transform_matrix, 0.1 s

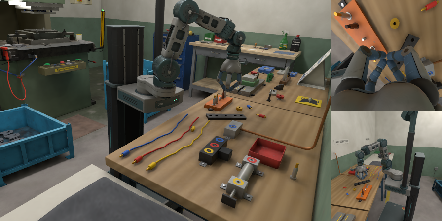R 387 268 125, 0 0 -100, 48 -88 0, 9, tips 0 -15 153, 13 0 151, 0 13 152, -12 0 152. Base. Camera 1023 -812 492, -66 65 -39, 68 73 5
matrix: 0.880 0.476 0.004 0.387 0.476 -0.880 0.000 0.268 0.003 0.002 -1.000 0.125; gripper: 0.009; thumb: 0.000 -0.015 0.153; index: 0.013 0.000 0.151; middle: 0.000 0.013 0.152; ring: -0.012 0.000 0.152
base: 0.000 0.000 0.000

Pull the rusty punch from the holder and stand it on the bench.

matrix: 0.794 0.607 0.004 0.362 0.607 -0.794 0.000 0.299 0.003 0.002 -1.000 0.122; gripper: 0.030; thumb: 0.000 -0.024 0.157; index: 0.025 0.000 0.158; middle: 0.000 0.024 0.158; ring: -0.024 0.000 0.158
